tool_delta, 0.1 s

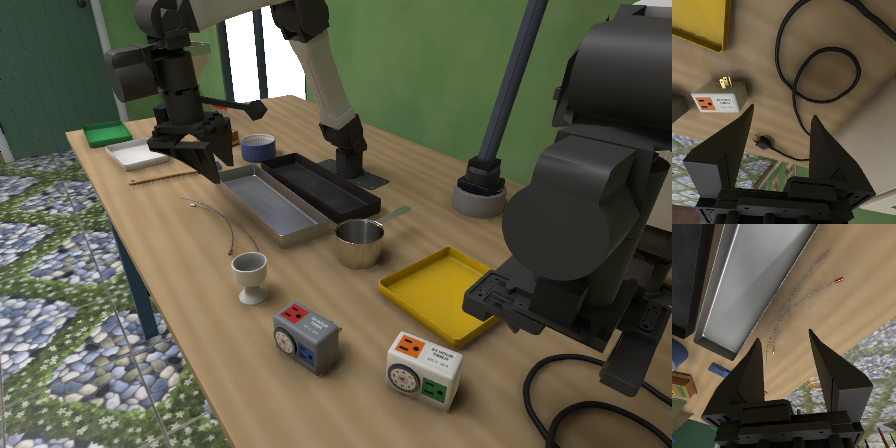R -201 302 719, 4 100 7, -17 8 -98, 62. L 207 301 299, -4 100 -2, 73 1 -68, 75. Camera 1217, 0 50 87, 100 1 0

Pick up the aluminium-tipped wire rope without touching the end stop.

R505501504500500527485 L500500500
